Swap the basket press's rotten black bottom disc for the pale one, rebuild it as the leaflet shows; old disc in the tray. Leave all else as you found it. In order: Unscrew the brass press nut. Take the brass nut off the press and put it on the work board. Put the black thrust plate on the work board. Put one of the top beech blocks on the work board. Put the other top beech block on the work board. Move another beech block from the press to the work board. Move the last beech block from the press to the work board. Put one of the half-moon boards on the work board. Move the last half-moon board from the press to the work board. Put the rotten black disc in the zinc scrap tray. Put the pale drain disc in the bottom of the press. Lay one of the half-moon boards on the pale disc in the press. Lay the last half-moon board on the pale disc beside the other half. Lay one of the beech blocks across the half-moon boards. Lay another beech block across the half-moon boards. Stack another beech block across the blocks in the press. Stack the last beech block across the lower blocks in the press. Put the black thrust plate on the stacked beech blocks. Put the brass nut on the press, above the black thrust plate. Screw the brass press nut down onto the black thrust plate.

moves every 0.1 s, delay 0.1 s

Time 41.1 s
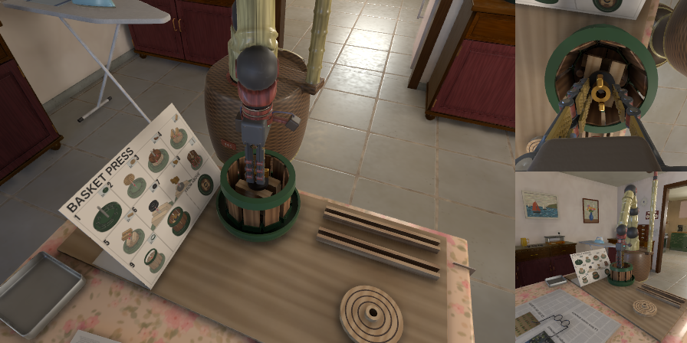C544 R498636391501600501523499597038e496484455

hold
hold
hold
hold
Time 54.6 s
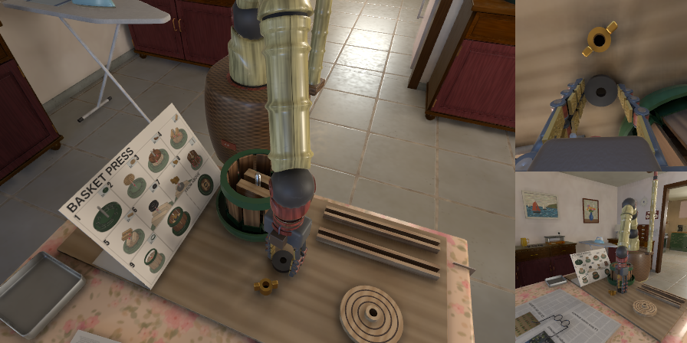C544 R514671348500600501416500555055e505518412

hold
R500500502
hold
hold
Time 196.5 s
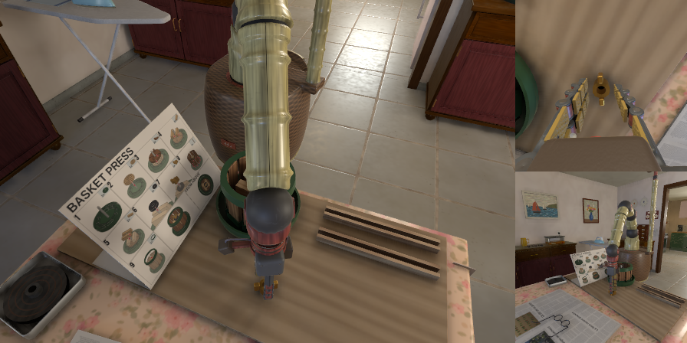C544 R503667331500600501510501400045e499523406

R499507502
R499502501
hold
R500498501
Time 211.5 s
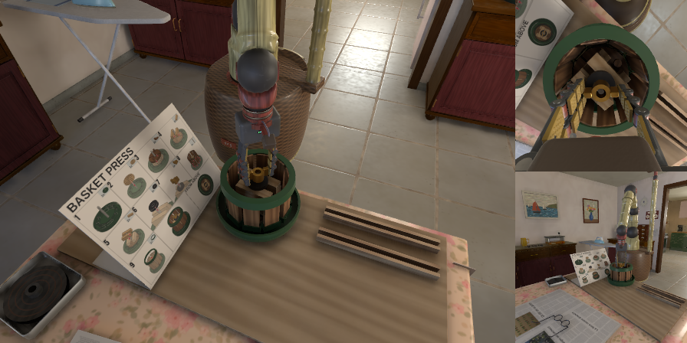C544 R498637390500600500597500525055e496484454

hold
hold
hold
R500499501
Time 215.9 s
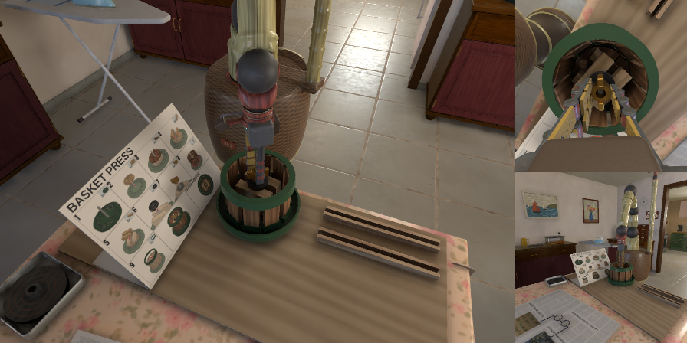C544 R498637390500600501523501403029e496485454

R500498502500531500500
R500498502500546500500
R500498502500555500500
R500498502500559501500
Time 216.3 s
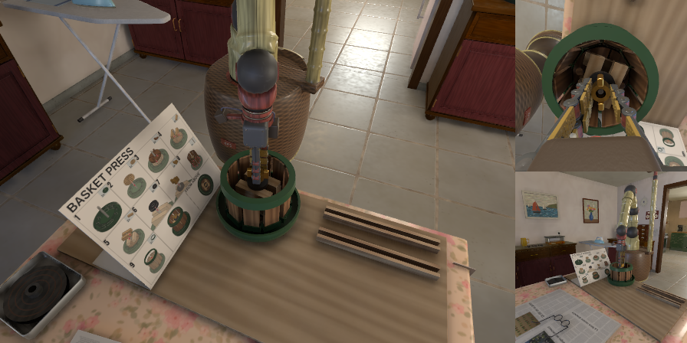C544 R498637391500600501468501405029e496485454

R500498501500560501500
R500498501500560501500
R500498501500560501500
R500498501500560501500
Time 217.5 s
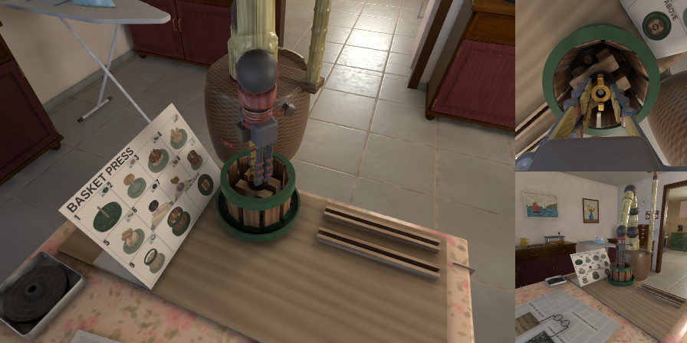C544 R498638391501600501459500591029e496485453

R499498501500559501500
R499499501500560501500
R499499501500560501500
R499499501500560501500
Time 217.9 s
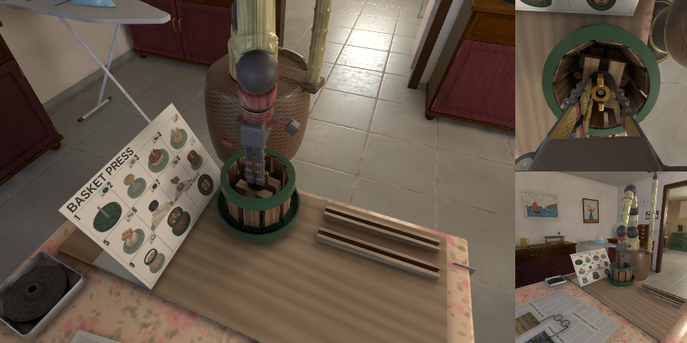C544 R498638391501600500549499587029e496485453

R499499501500558501500
R499498501500552501500
R499498501500542501536
R499498502500525501500
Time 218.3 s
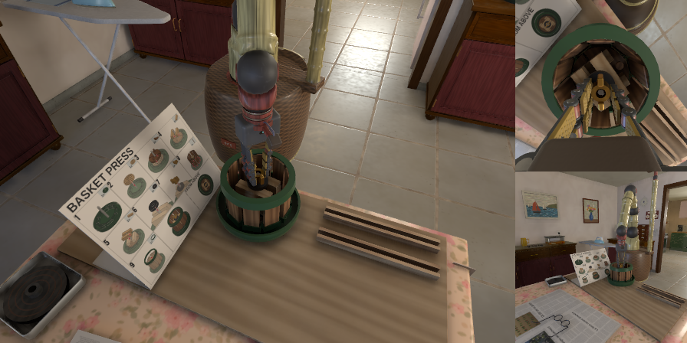C544 R498638390501600500594499533029e496485453

R499498502500510500500
hold
hold
hold
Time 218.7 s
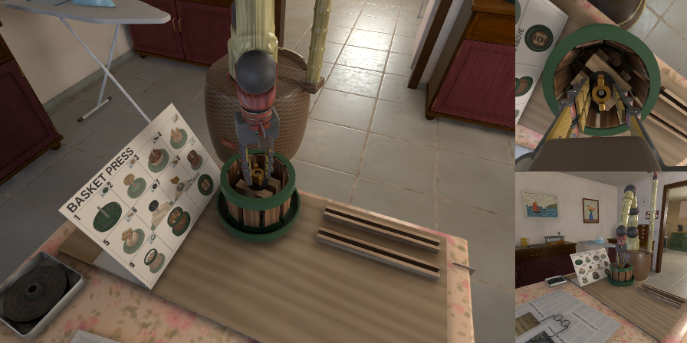C544 R498638391501600500597499524047e496485453

hold
hold
hold
hold
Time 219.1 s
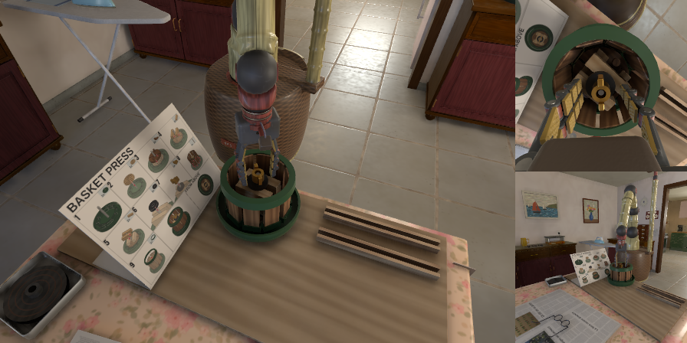C544 R498638391501600500597499524065e496485453

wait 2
R500499501500485500500
R500499501500468500500
R500498501500453500500
R499498501500446499500
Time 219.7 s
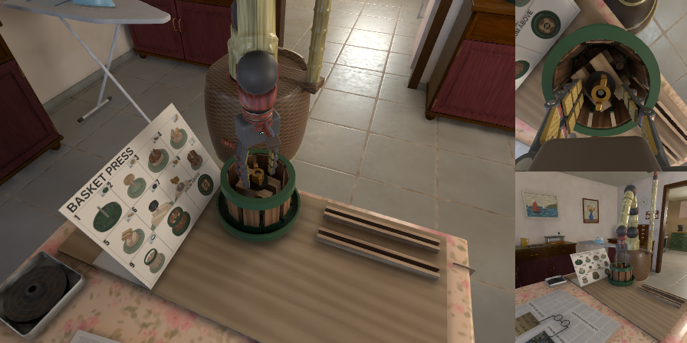C544 R498638391500600501586499551065e496485453

R499498501500442499500
R499499502499441499500
R500498502499440499500
R500498502500440499500
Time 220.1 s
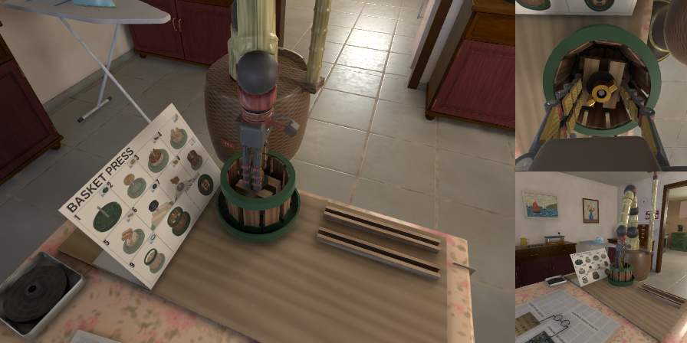C544 R498638391500600500523500597065e496485453

R500498501500440499500
R500499501500441499500
R499499501500441499500
R499498502500441499500
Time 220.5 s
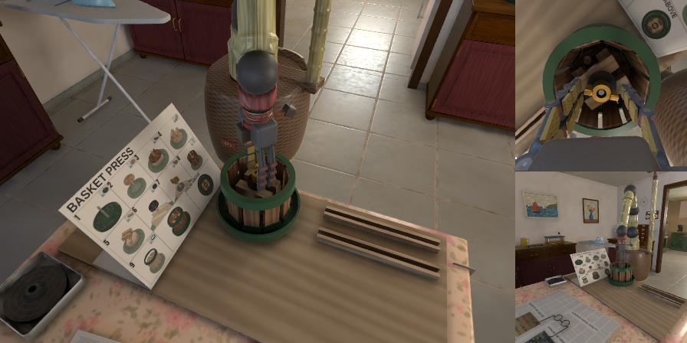C544 R498638391500600501435500576065e496485453

R499498501499441499500
R500498501499441499500
R500499501500440499500
R500499502500440499500
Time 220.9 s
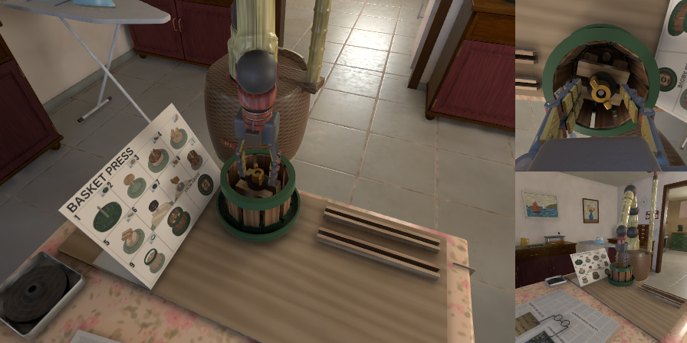C544 R498638391500600500401500514065e496485453

R499499501499441499500
R499498502499441499500
R499498502499441500500
R500498502500440500500
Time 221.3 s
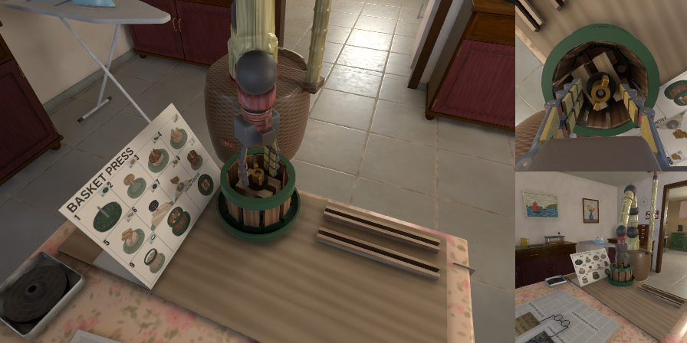C544 R498638391501600501423501436065e496485453

R500499501500440499500
R500499500500442499500
R500499501499449499500
R500498502499458499500
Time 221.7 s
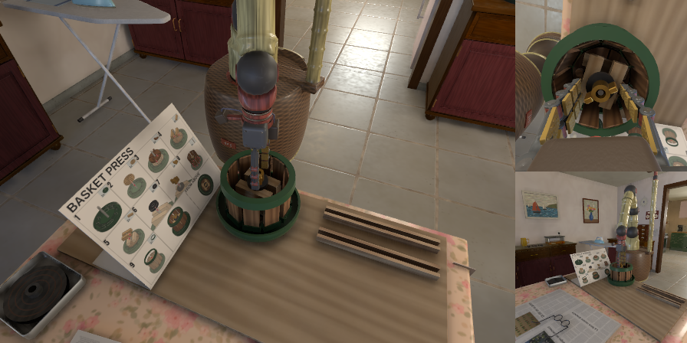C544 R498638390500600501502501400065e496485453

R500498502500475500500
R499498501500490500500
hold
R500499501500500500481
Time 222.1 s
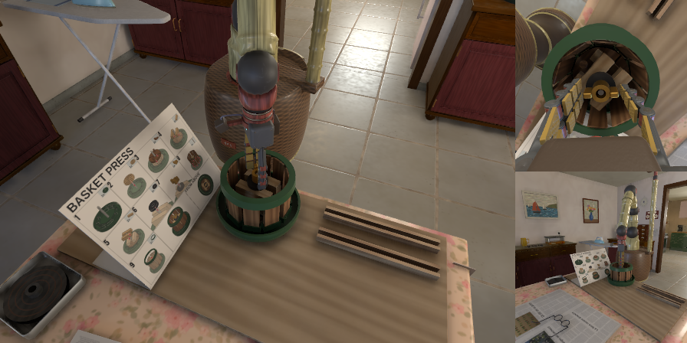C544 R498638390500600501524501403065e496485453

R500498502
hold
hold
hold
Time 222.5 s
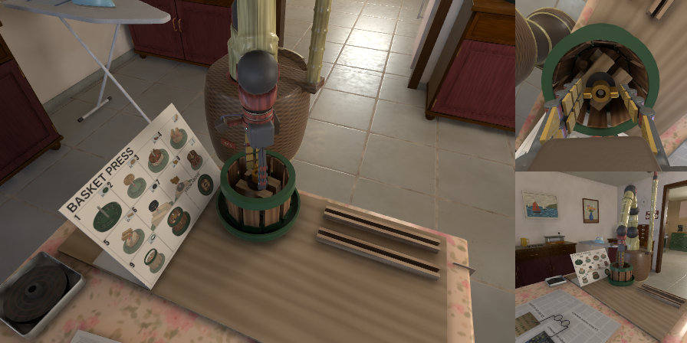C544 R498638391500600501524501403063e496485453

hold
hold
hold
hold
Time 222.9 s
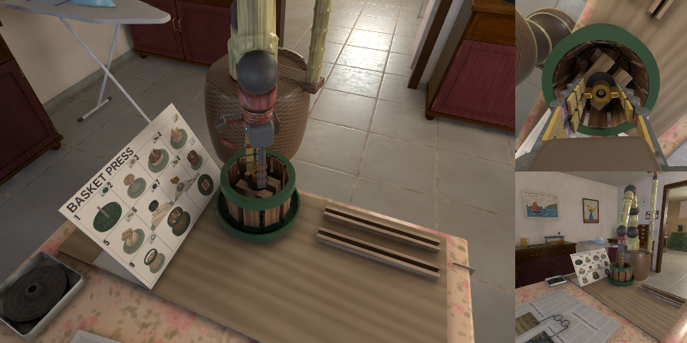C544 R498638391500600501524501403055e496485453

hold
R499499501499501500500
R499499501499507500500
R499499501500516500500
R500499501500533500500
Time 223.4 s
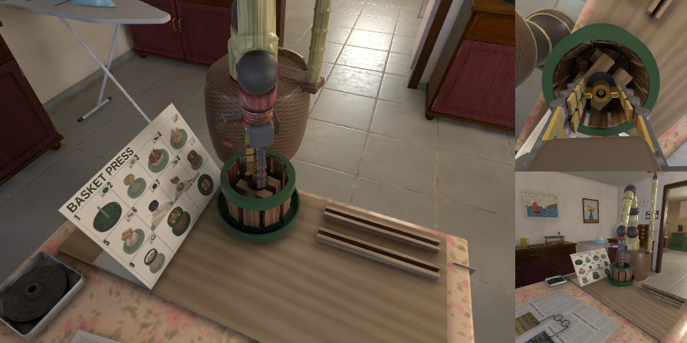C544 R498638391500600501521501402055e496485453

R500499501500548501500
R500499501500557501500
R499499501500559501500
R499499501500559501500
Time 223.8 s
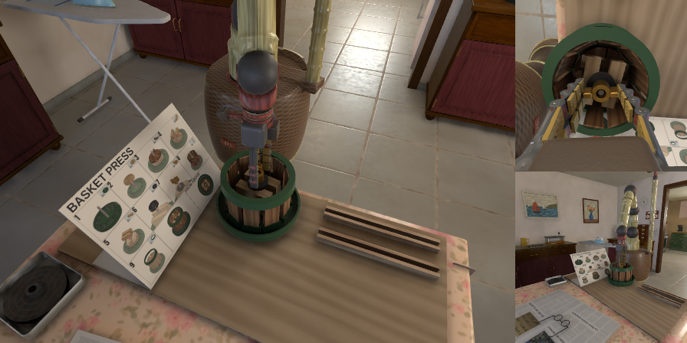C544 R498638391500600501463501407055e496485453

R499499501500556501500
R499499501499543501500
R499499501499527501510
R500499501499512500500
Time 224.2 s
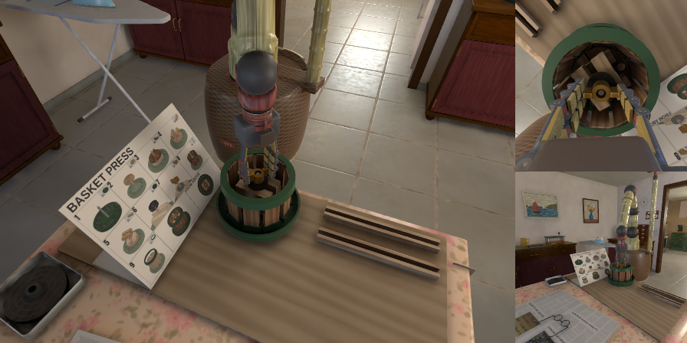C544 R498638391501600501410501457055e496485453

R500499501500504500500
hold
hold
hold
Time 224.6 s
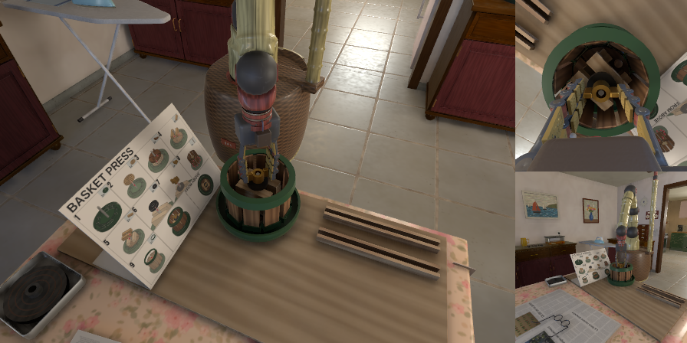C544 R498638390501600501406501467061e496485452

hold
R499498502
hold
hold
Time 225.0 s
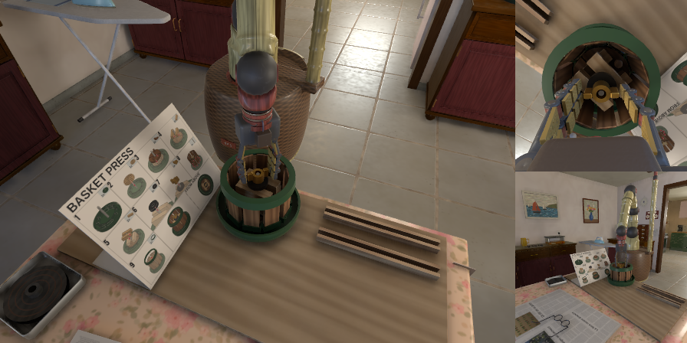C544 R498638391501600501406501467065e496485453

hold
R500499501499491500500
R500498501499480500500
R500498502500463500500
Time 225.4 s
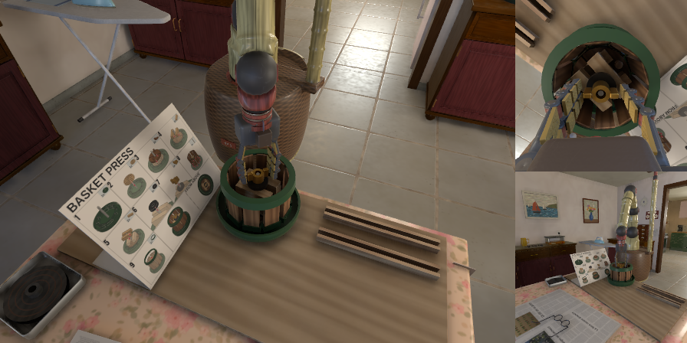C544 R498638390501600500409501460065e496485453

R500498502500450500473
R500499501500442499500
R500499501499441499500
R499499501499440499500
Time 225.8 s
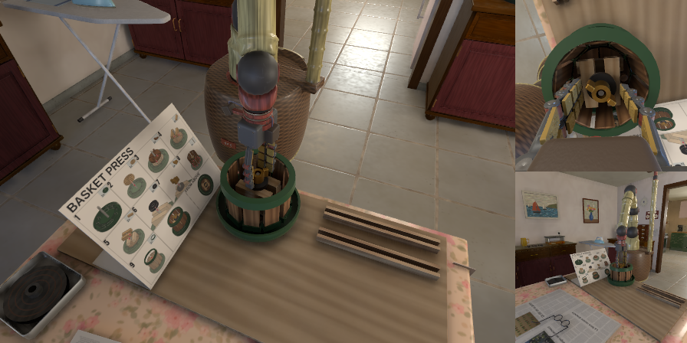C544 R498638390500600501456501410064e496485453

R499498502499443499500
R500498502500455499500
R500498502500469500500
R500499501500484500500
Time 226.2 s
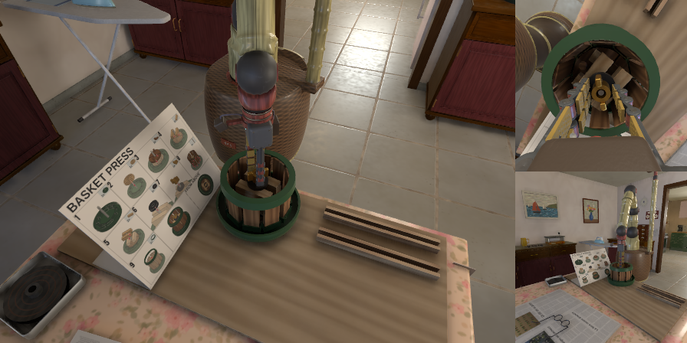C544 R498638391500600501528501404038e496485453

hold
hold
R499498501500500500482
hold
hold
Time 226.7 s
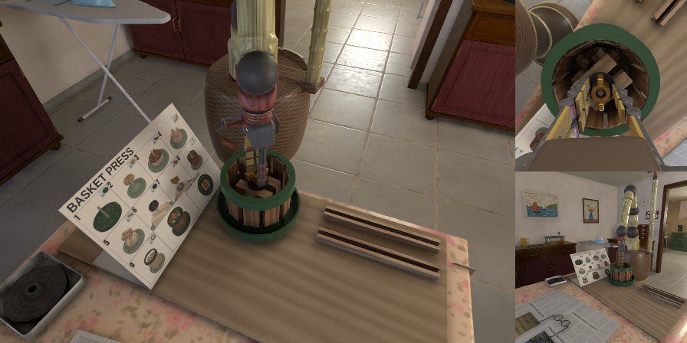C544 R498638390500600501534501406038e496485453

hold
hold
R500498502
hold
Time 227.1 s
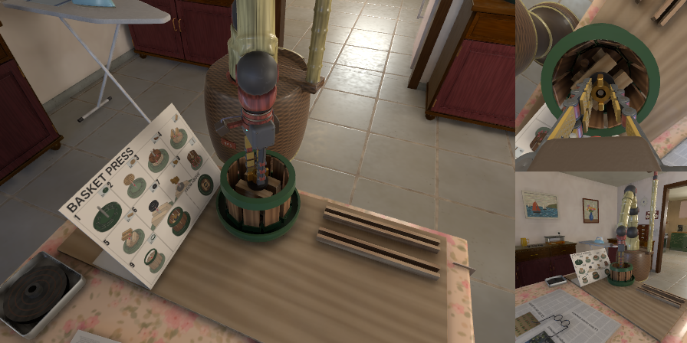C544 R498638390500600501533501406030e496485453

hold
R500498502499502500500
R500498502499509500500
R500498502500520500500
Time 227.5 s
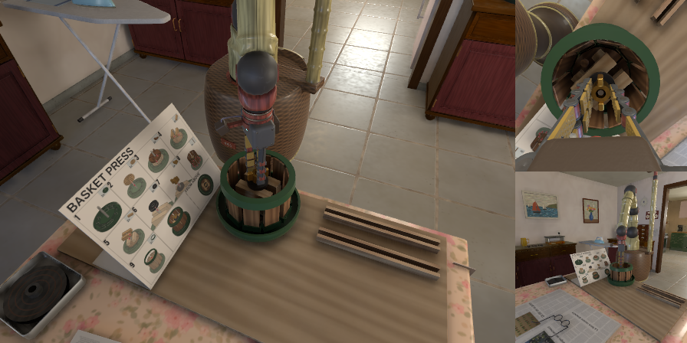C544 R498638390500600501529500404029e496485453

R500499502500536500500
R500499502500550500500
R500499502500558501500
R500499501500560501500
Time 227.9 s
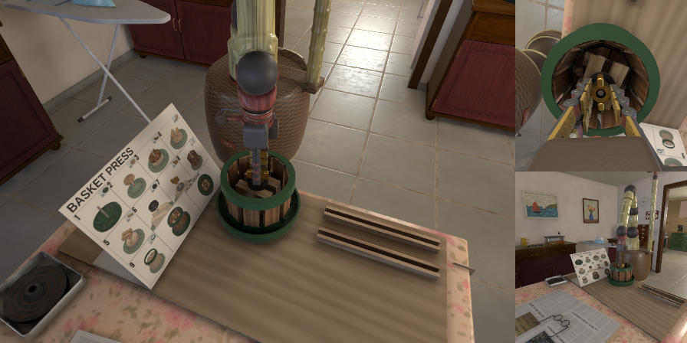C544 R498638390500600501478501402029e496485453

R500499501500560501500
R500499501500558500500
R500499501500546500500
R500499501499531500500
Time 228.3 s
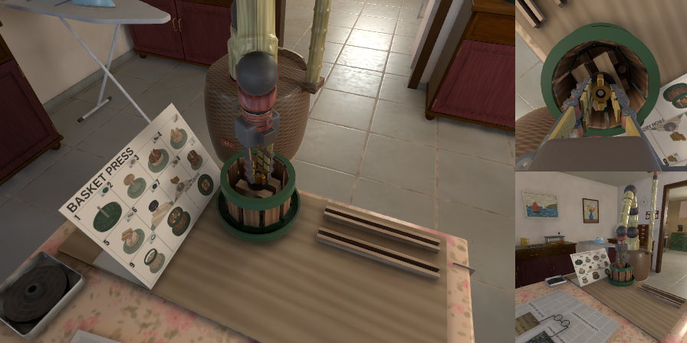C544 R498638391500600501414501449029e496485452

R500498501499516500500
hold
hold
hold
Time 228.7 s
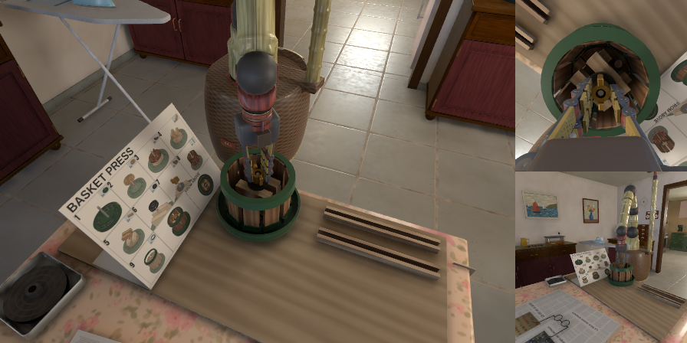C544 R498638391500600500406501467029e496485453

R501498501500508500500
R501499501500520500500
R500499501500537501500
R500499501500548501500
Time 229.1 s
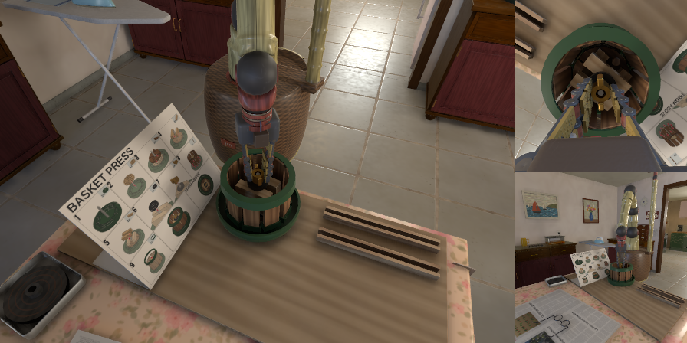C544 R498638391500600501400500493029e496485452

R500499501500543501500
R500499501500530500500
R500498501500516500500
hold
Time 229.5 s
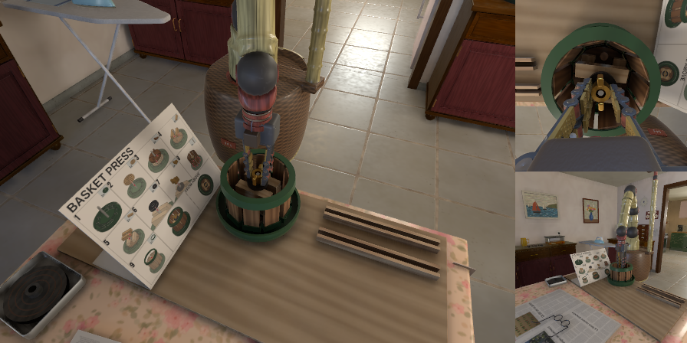C544 R498638391500600501407500538029e496485452

hold
hold
R500498501500509500500
R500499501500520500500
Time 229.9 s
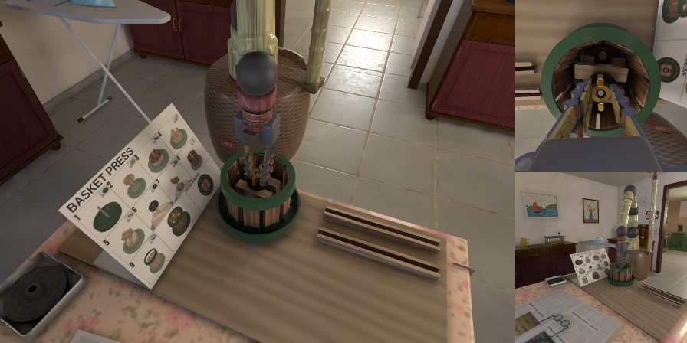C544 R498638391500600501408500539029e496485452

R500499501500536501500
R500499501500547501500
R500499501500544501500
R500499500500531500500
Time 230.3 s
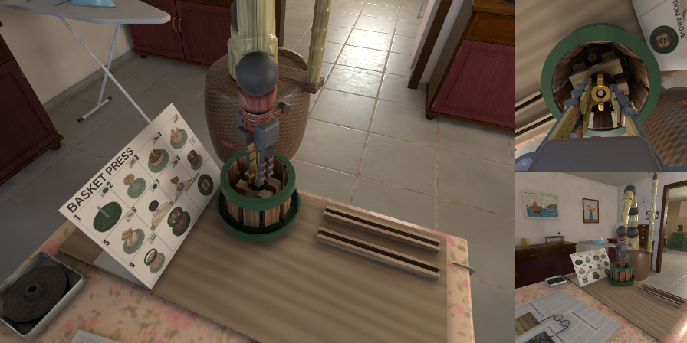C544 R498639391500600501445500583029e496485452

R500499500500516500500
hold
hold
hold
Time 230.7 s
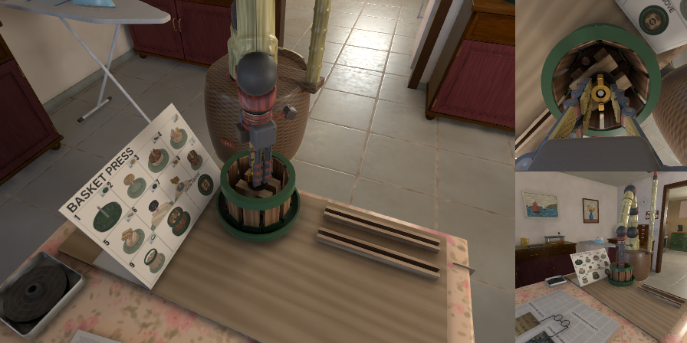C544 R498639391501600501458499591029e496485452

R500498501500508500500
R500499501500519501500
R500499501500536501500
R500499501500548501500
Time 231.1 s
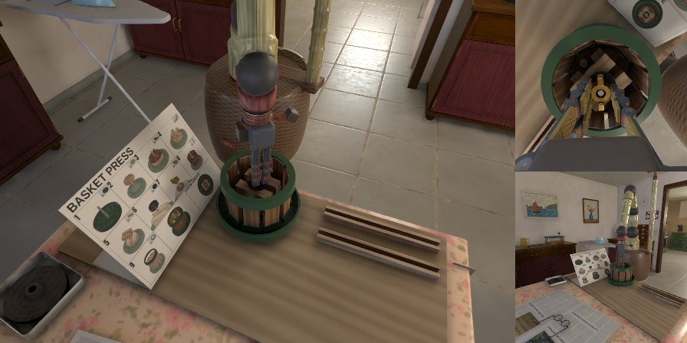C544 R498639391500600501474499597029e496485452

R500499501500544500500
R500499501500531500500
R499499501500515500500
hold
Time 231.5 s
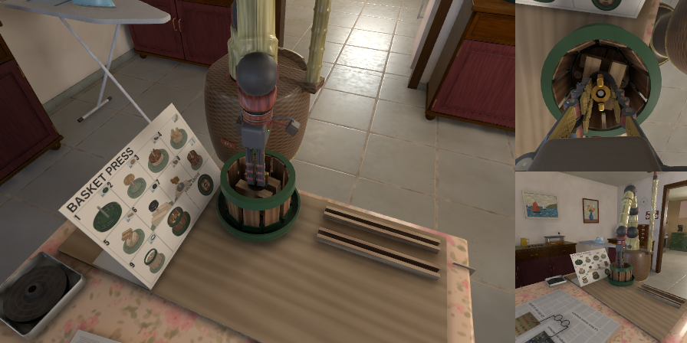C544 R498639391501600501527499596029e496485452

R499498501500501500500
hold
hold
R500499501500508500500
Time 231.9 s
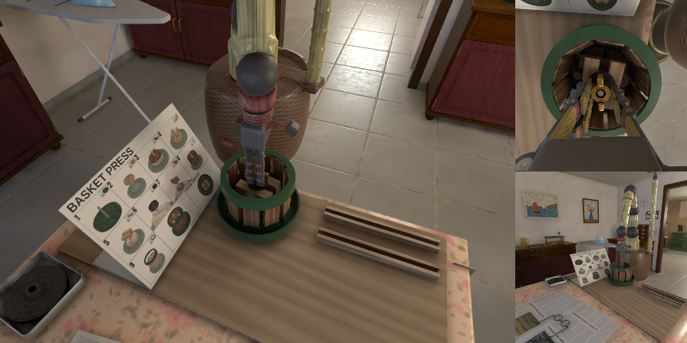C544 R498639391501600501529499596029e496485452

R500499501500520501500
R500499501500537501500
R499499501500548501500
R499499501500543500500
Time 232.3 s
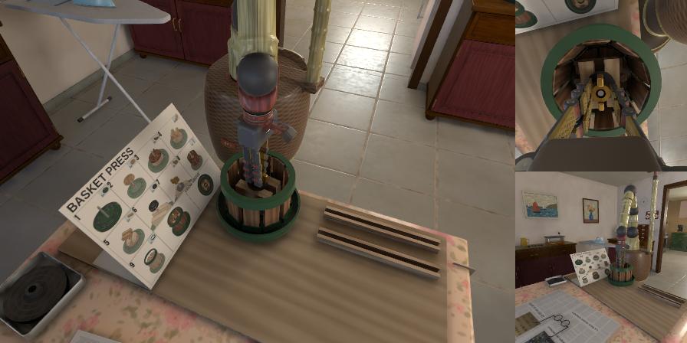C544 R498639391500600501567499574029e496485452

R499499501499530500500e500503501
R499499501499516500500
hold
hold
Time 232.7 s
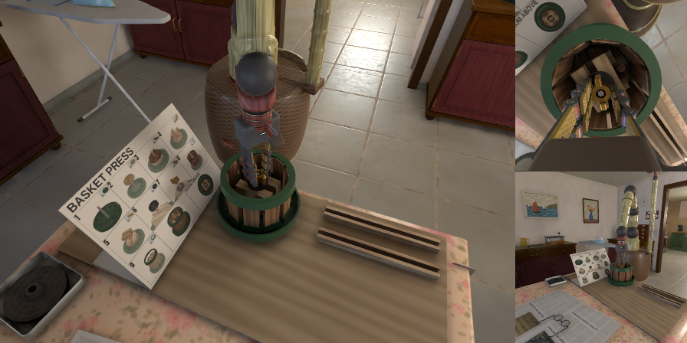C544 R498639391501600500585499553029e496486453

hold
R500498501500519501500
R500498501501534501519
R500498501501528501500
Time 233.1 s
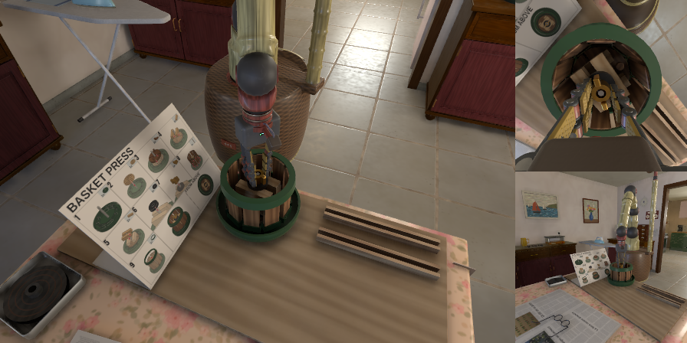C544 R498639390500600501595499532030e496486453

R500498502500512500500
R500498501499503500500
hold
hold
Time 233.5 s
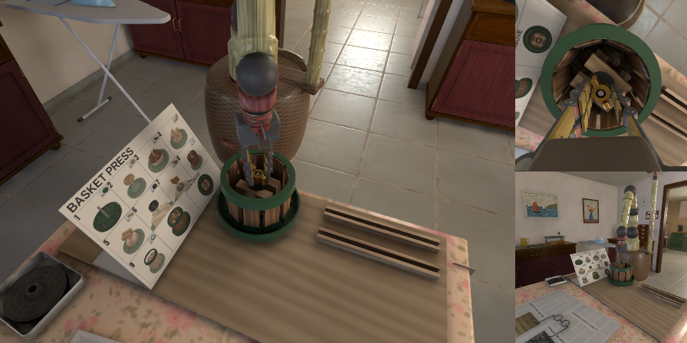C544 R498639390500600501598499522039e496486453

hold
hold
R499499502
hold
hold
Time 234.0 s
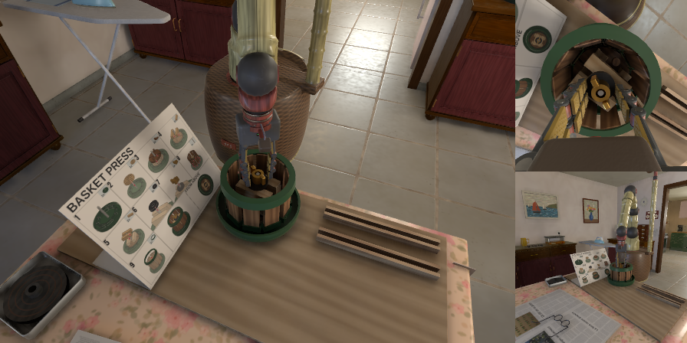C544 R498639390500600501598499522048e496486453

hold
R500490501
R500480501
R500463501
R499452503
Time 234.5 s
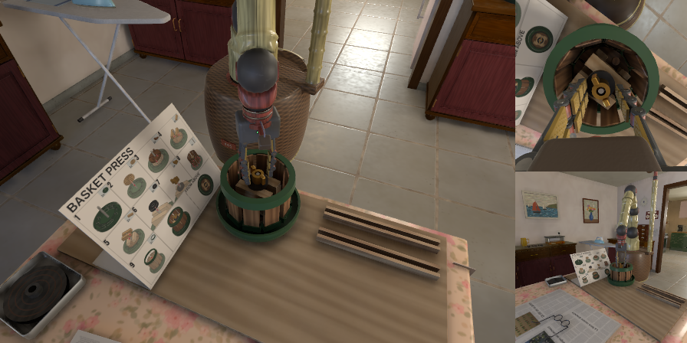C544 R498635390500600500598499522048e496484455

R499443505
R499443510
R500448515
R500456517
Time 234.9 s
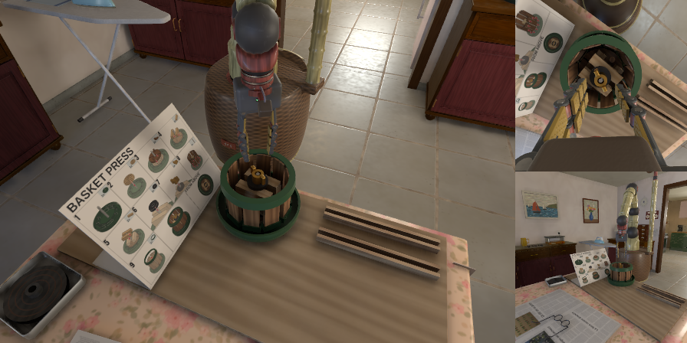C544 R498612393500600500598500522048e495475475

R500469515
R499480510
R499491505
hold
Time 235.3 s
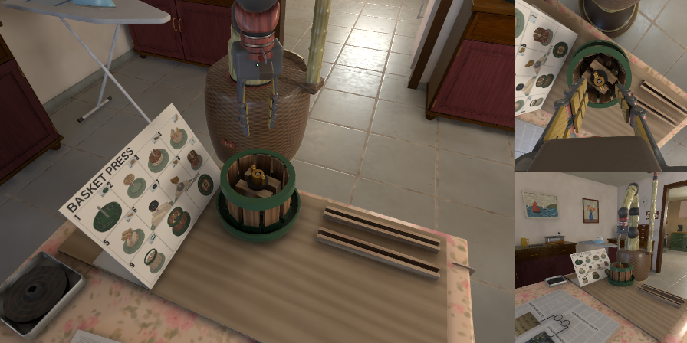C544 R498602398500600500598500522048e495473483

hold
hold
R500498503
hold
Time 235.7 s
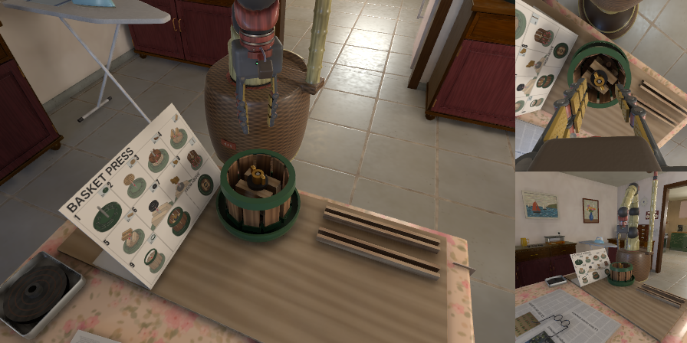C544 R498601398500600501598499522048e495473484

hold
R500499502
hold
hold
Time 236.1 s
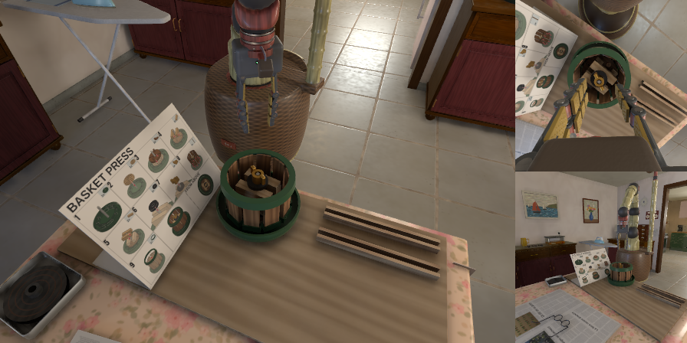C544 R498601398500600501598500522048e495473484

hold
hold
hold
hold
